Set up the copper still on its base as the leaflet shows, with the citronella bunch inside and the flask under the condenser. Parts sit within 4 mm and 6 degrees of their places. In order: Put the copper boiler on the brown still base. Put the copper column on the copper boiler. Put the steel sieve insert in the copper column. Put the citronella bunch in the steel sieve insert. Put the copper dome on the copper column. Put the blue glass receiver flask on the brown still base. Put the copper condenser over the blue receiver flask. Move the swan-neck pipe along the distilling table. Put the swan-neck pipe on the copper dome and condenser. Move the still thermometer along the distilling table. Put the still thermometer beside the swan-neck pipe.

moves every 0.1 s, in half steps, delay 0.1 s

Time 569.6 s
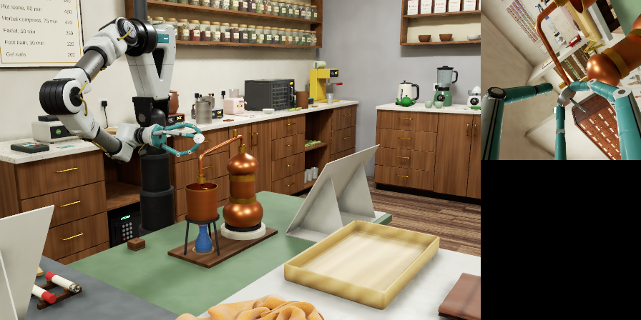C511 R459553630587495452546545577033t500478700i521511700m479511700e368517592

R531466493449500511500
R531466493449500511500m525496493
R529466492449502511500i474496492
R529466492451504510500
R529470492451504508500
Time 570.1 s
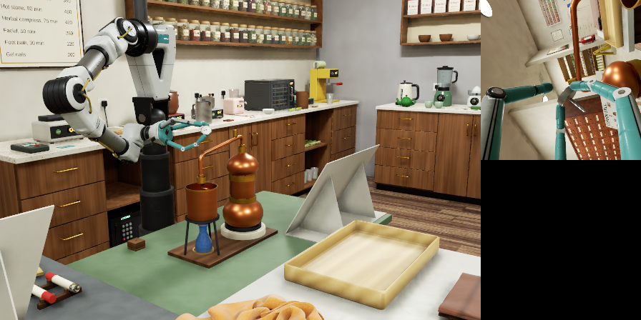C511 R466546628588485454542572556033t500478700i521511700m479511700e371515590

R531472493451506508500i473496492m526496492
R529476494451508508500
R529476494451508508500m527496492
R529478494451510508500i472496491m527495492e519494494
R529478492451510508500
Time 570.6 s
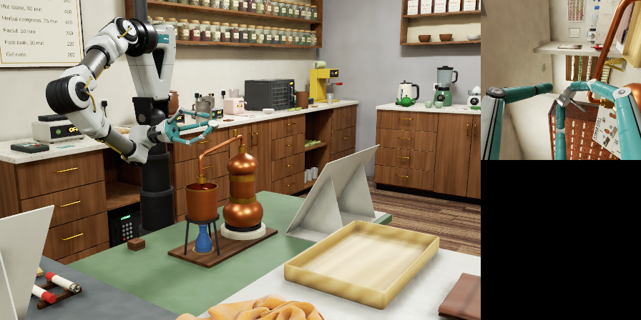C511 R472540627587474457539588526033t500478700i521511700m479511700e374515590

R533480491450510506500i471495491m528495492
R536480488450508505500
R546480486453506498500m528495491
R559480479458502486500i470495491m529495491
R565484478465500481500
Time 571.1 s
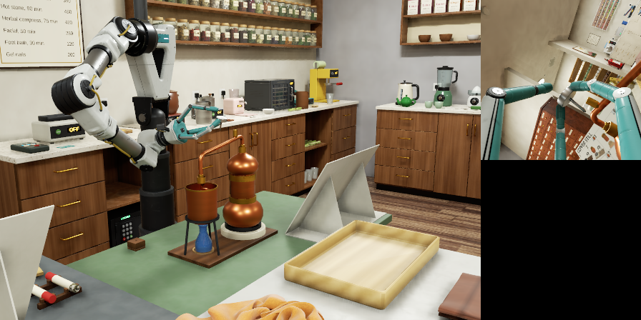C511 R480536624584461463539592493033t500478700i521511700m479511700e379515589

R561486479475496479500
R546490484484496483500i470495490m530495490
Ri469495490
hold
Rm531495490
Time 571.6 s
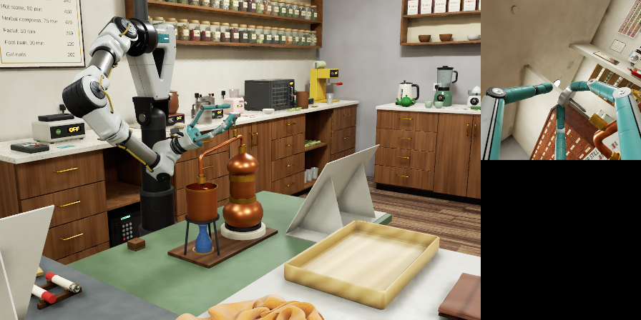C511 R488534621580448470549585483033t500478700i521511700m479511700e385517589

Ri468495490
hold
Rm532495490
Rm532495489
R499496504i467495489
Rm533494489
hold
R499498504i466495489
hold
Rm534494488
hold
Ri465495488
R499502506498500500500m535494488
R498508509498500502500i465494488
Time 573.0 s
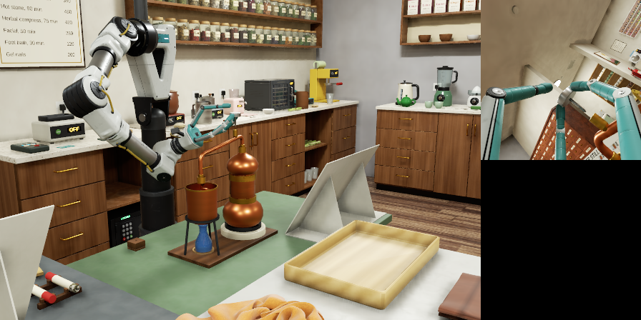C511 R488534621580448470549585483033t500478700i521511700m479511700e385517589

R498512509e504500499
R497516507498500502500i464494488m536494487
R499516504
R500516502
R500518502i463494487
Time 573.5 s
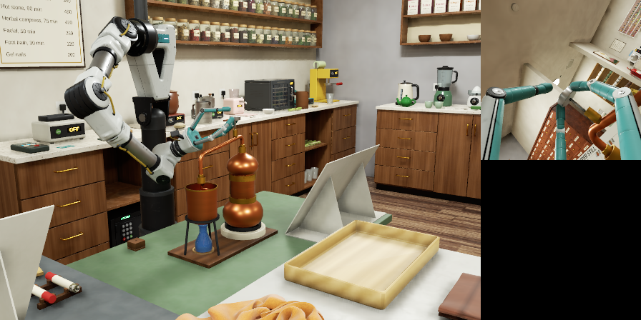C511 R488537622581449471548586483033t500478700i521511700m479511700e387518590

R499518504m537494487
R499518504
R499516504i462494487
Rm537493486
hold
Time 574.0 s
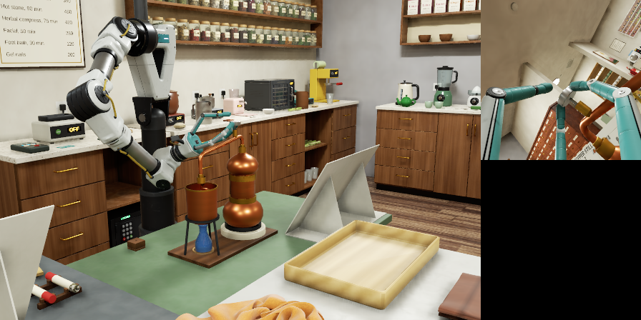C511 R488541622581449471548586482033t500478700i521511700m480511700e387520591

Rm538493486
Ri461494486
hold
Ri460494486
Rt500494500i465498487m533496487
Rt500488500i471501489m528500489
Rt500489500i473503490m525501490
Rt500493500i475503490m523502491
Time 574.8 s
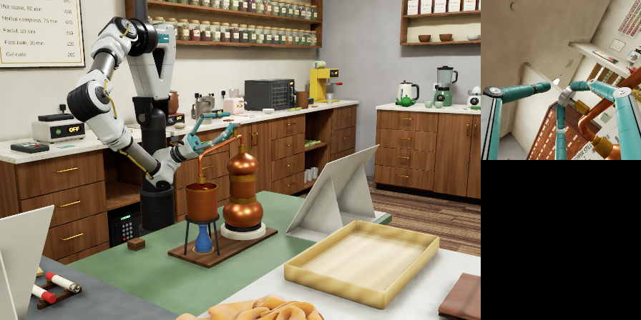C511 R488541622581449471548586482039t500470700i521512699m480512698e387520591

Ri476504491m522502492
Ri477504492m520503493
Ri479504493m518503494
Ri480504494m516503495
Ri482505495m515504496
Ri483505496m513504497
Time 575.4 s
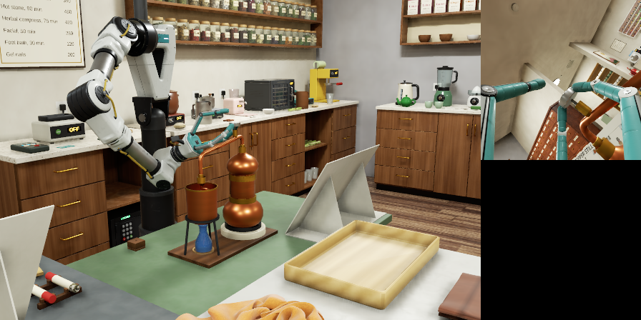C511 R488540622580448471549586482045t500466700i522515697m479515697e388520591

R493504506i485506497m512504498
R486504509i486506498m510504499
R474504512500500500500i488506498m509505499
R468502515i489504498m507503499
R455496518i507498502m493499502
R436494526i516496504m485498503
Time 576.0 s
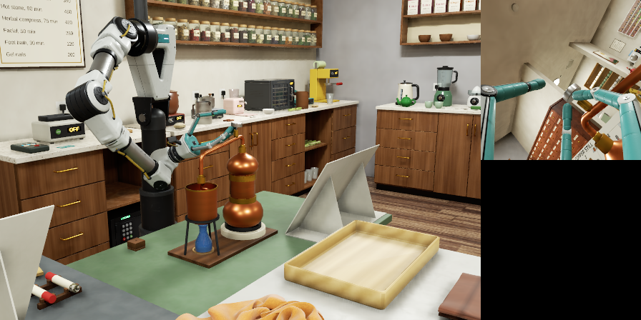C511 R485541623580448471548586482042t500465700i511521695m487520696e385520591

R415492534i517497504m486498503e463490498
R397488542i511498502e447490501
R395484543e440492505
R406484538m499500500
R431486529m499500500
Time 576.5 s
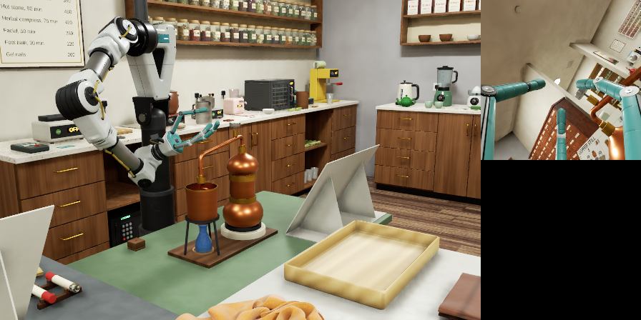C511 R467539630581449470548586483055t500465700i529517700m471517700e375519592

R461492517
hold
hold
hold
R499498504
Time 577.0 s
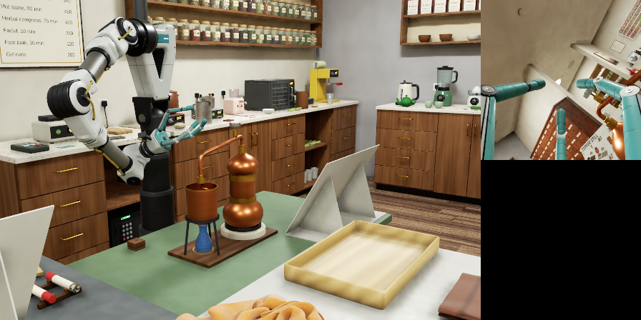C511 R460538632580448471548586482055t500465700i529517700m471517700e373519592

hold
hold
hold
R501498504
hold
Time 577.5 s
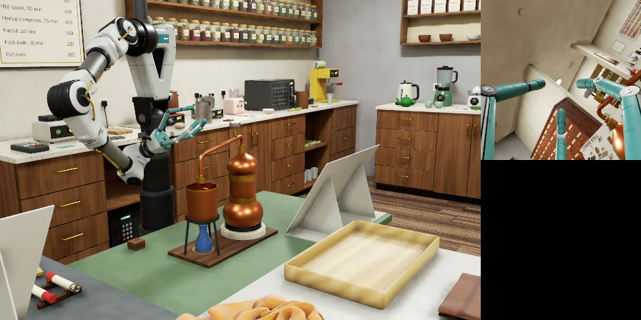C511 R460538632580448471549586482055t500465700i529517700m471517700e373519592

hold
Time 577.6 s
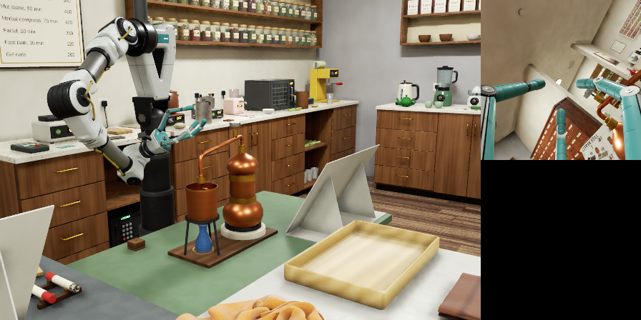C511 R460538632580448471549586482055t500465700i529517700m471517700e373519592

hold
hold
hold
hold
hold
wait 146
done
